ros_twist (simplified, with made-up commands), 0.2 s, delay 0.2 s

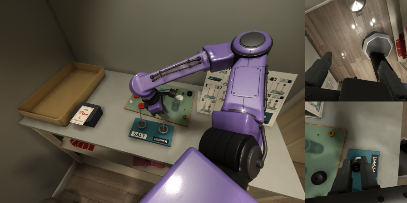R 323 -337 178, -31 -35 -88, -75 66 0, 20. L 364 434 458, 0 0 -100, 0 -100 0, 94. Base. Head -43 50. Camera 107 -53 682, 47 -45 -76, -69 -73 0

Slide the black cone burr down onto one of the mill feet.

right_twist: {linear: {x: 0.000, y: 0.001, z: -0.119}, angular: {x: 0.00, y: 0.00, z: 0.00}}
right_gripper: {position: 0.012}
left_twist: {linear: {x: 0.000, y: 0.000, z: 0.000}, angular: {x: 0.00, y: 0.00, z: 0.00}}
left_gripper: {position: 0.094}
cmd_vel: {linear: {x: 0.000, y: 0.000}, angular: {z: 0.00}}
head: {pan: 0.00, tilt: 0.00}
